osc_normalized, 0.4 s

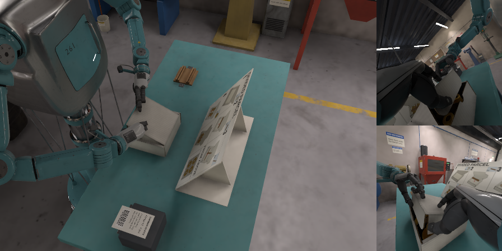R 333 -105 111, -24 67 -70, 79 56 26, 31, tips 13 14 124, 15 77 126, 7 43 74. L 308 -11 116, 15 -67 -73, -43 63 -65, 32, tips 17 -14 125, 15 -79 126, 6 -43 74. Base. Camera 727 -762 1057, -18 60 -78, 96 27 -1

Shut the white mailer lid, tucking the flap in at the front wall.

[-0.035, 0.001, -0.068, 0.008, 0.243, 0.001, 0.66, 0.008, 0.005, 0.000, 0.000, 0.000, 0.000, 0.000, 0.000, 0.000, -0.014, -0.002, -0.071, 0.000, 0.000, 0.000, 0.31, 0.000, 0.000, 0.000, 0.000, 0.000, 0.000, 0.000, 0.000, 0.000, 0.000, 0.000, 0.000]
